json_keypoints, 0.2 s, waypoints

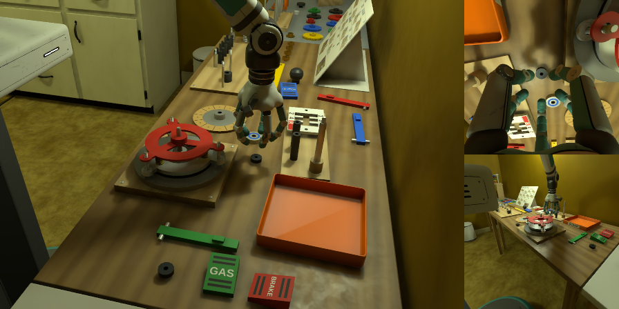R 629 238 79, 0 0 -100, -53 85 0, 51, tips 0 -33 146, 32 -10 146, 20 27 147, -19 27 147, -32 -10 146. Camera 787 -616 613, -21 80 -56, 96 27 2
{"arm": {"points": [628.6, 237.8, 198.8, 647.7, 208.0, 78.7, 609.9, 268.0, 78.8], "thumb": [0.0, -33.4, 146.1], "index": [32.0, -10.3, 146.2], "middle": [19.8, 27.3, 146.5], "ring": [-19.3, 27.1, 146.6], "little": [-31.7, -10.5, 146.3]}}

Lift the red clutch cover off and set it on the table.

{"arm": {"points": [627.3, 237.2, 241.6, 646.0, 207.1, 121.5, 608.0, 267.5, 121.6], "thumb": [0.0, -33.5, 146.1], "index": [32.1, -10.5, 146.2], "middle": [19.8, 27.5, 146.5], "ring": [-19.6, 27.3, 146.7], "little": [-31.7, -10.7, 146.9]}}
